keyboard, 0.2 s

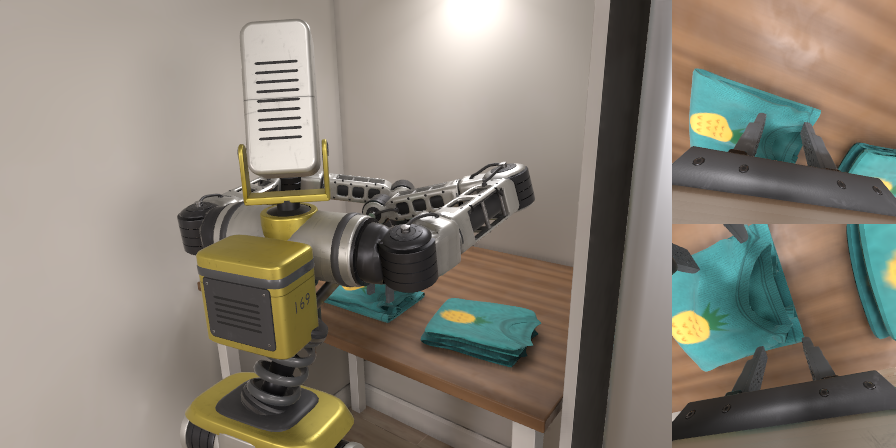R 70 558 1164, -2 100 4, 68 5 -73, 50. L 133 558 1281, -3 100 3, 82 5 -57, 50. Base. Camera 1424, -2 31 95, 100 6 0

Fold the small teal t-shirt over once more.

R> a9 f3 w7 q4 L> d8 f3 s6 e5 j1
